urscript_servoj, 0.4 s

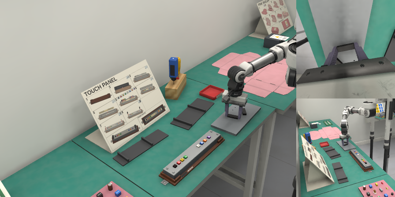R joints 76 90 -110 141 -106 77 -39, 526 -34 27, -1 0 -100, 96 27 0, 52. Torso joints 671. Base. Camera -88 1146 919, 61 -60 -52, -73 -69 -6
servoj([1.3288, 1.5766, -1.9275, 2.4616, -1.8417, 1.3432, -0.6801])
rq_move(135)
set_torso([0.671])
set_base([0.000, 0.000, 0.0000])

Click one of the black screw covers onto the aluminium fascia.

servoj([1.3356, 1.6002, -1.8817, 2.4769, -1.7933, 1.3557, -0.6822])
rq_move(159)
